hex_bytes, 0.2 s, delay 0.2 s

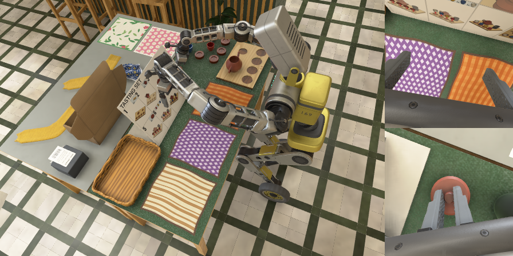R -201 1137 1117, -37 93 -6, -16 0 99, 15. L -188 966 774, 0 100 0, 41 0 91, 110. Base. Camera 1186, -8 85 52, 100 10 0

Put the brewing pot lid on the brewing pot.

7CD7F7705800800800E8B800800800800800800000800800800
